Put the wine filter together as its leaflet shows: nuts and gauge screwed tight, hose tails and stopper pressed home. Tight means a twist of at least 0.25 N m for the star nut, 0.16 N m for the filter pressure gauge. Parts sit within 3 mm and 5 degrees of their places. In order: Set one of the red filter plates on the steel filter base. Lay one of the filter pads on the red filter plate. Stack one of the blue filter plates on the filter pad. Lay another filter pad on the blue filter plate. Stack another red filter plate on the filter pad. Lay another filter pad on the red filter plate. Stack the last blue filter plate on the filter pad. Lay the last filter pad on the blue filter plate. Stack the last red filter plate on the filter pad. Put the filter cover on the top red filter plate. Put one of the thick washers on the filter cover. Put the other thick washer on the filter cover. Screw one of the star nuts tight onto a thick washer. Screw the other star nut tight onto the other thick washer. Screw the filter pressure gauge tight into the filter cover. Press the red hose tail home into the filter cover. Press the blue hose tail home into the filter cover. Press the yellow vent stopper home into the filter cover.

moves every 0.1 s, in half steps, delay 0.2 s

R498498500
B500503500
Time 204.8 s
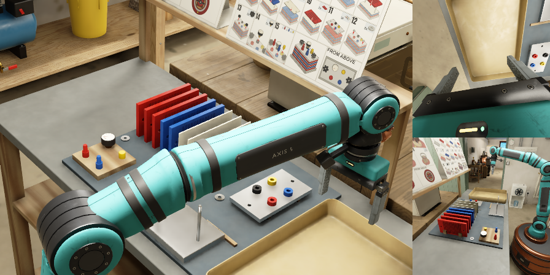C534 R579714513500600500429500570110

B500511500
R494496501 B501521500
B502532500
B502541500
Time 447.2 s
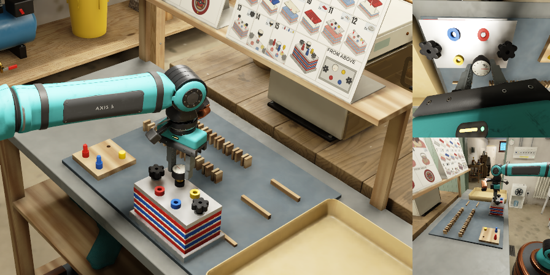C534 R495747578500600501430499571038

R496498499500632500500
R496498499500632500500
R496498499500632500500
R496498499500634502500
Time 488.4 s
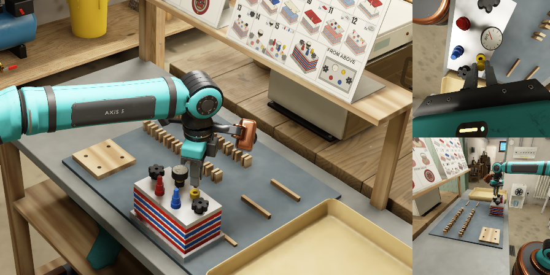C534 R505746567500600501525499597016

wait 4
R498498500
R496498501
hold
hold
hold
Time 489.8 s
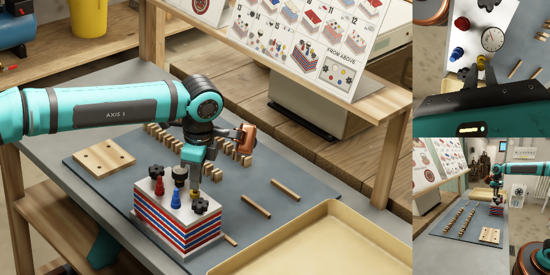C534 R505748567500600500525500597016

R498522500
R498520500
R498522500
R498524500
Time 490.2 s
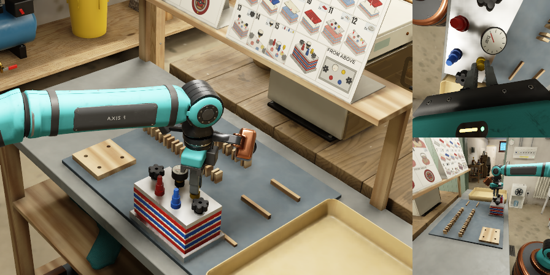C534 R505750567500600500525500597016

hold
hold
R498516500
R498510500498500502500
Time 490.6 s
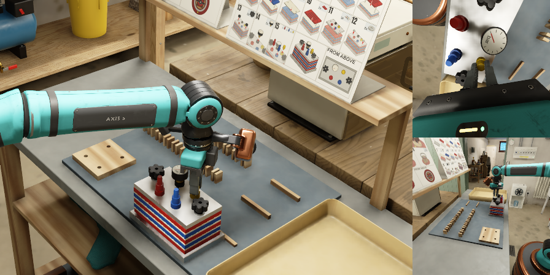C534 R505751567501600500525500597016

R498504500
R496498501
hold
R496496501500500500516
hold
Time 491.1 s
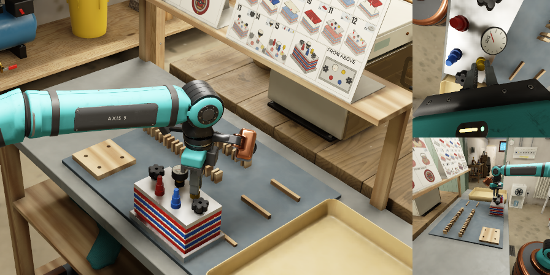C534 R505751567500600500525501597017

R498496498
hold
R498494498
R498482498
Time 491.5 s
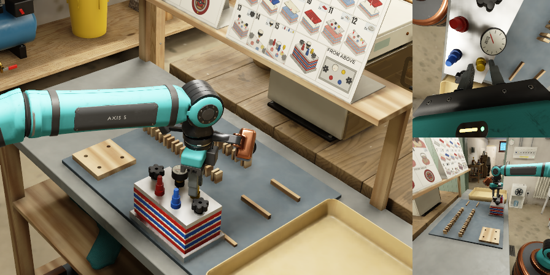C534 R505751567500600500525501597033

R494464499500500500537
R485440495
R471418489
R460402485
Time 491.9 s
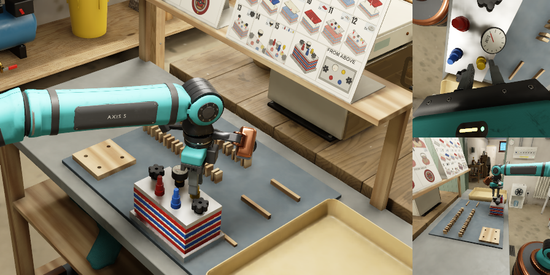C534 R504746567499600500525501597033

R456396482
R456398482
R458404482
R467426486
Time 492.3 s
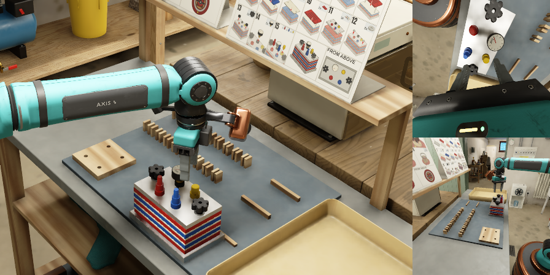C534 R498731565500600500525500597070

R478450490
R487472494
hold
R496492499
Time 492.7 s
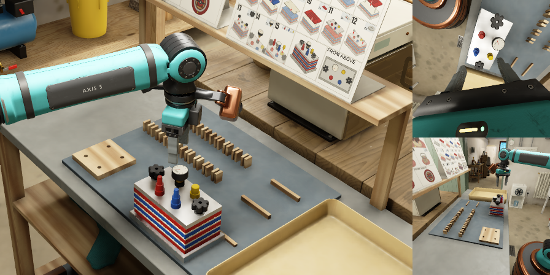C534 R494720562500600500525501597070

hold
hold
hold
hold
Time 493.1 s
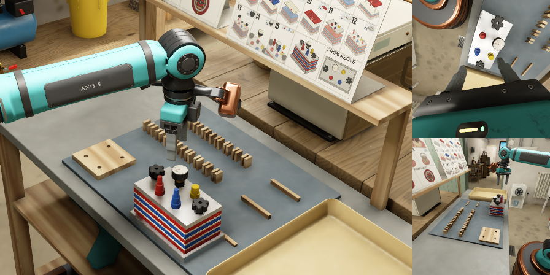C534 R493719562499600500525501597070

hold
hold
hold
hold
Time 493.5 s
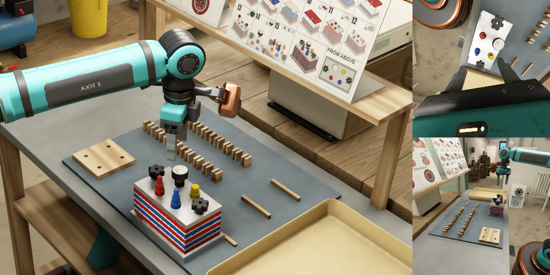C534 R493719562499600500525501597070

hold
hold
hold
hold
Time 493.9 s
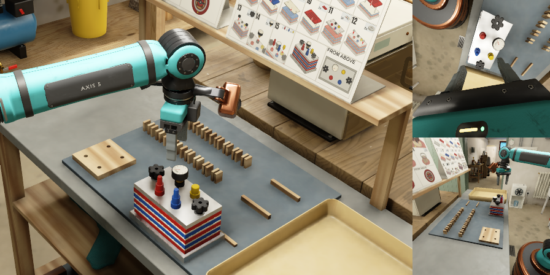C534 R493719562499600500525501597070

done
